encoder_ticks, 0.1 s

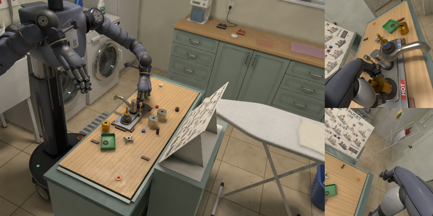R joints 83 57 -44 107 -110 103 -142, 529 -305 1259, 0 0 -100, 100 0 0, 96, tips 15 -12 123, 21 106 124, 4 106 125, -13 107 122, -28 104 102. L joints 35 47 -44 111 62 -65 -7, 495 158 934, -1 0 -100, -61 79 1, 33, tips 14 -23 124, 25 -70 125, 6 -71 125, -9 -40 60, -21 -39 55. Torso joints 762. Base. Camera 1193 -857 1774, -39 72 -58, 83 55 12
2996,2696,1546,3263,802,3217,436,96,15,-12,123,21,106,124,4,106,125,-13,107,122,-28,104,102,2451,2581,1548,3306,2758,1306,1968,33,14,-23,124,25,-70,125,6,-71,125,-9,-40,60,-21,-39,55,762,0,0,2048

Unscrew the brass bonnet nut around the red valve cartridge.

2996,2696,1546,3263,802,3216,436,96,15,-12,123,21,106,124,4,106,125,-13,107,122,-28,104,102,2385,2531,1582,3391,2475,1206,2340,18,17,-43,118,23,-60,123,6,-59,121,-9,-40,59,-21,-40,53,762,0,0,2048
